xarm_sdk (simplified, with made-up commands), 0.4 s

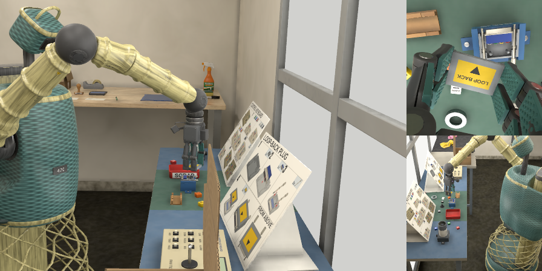R 561 307 107, 0 0 -100, -27 96 0, 59. Camera 1552 -1025 606, -57 79 -23, 81 59 3
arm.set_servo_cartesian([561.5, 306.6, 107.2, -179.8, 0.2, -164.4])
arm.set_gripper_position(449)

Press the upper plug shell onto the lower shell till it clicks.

arm.set_servo_cartesian([538.1, 334.0, 82.3, -179.7, 0.1, -143.3])
arm.set_gripper_position(376)
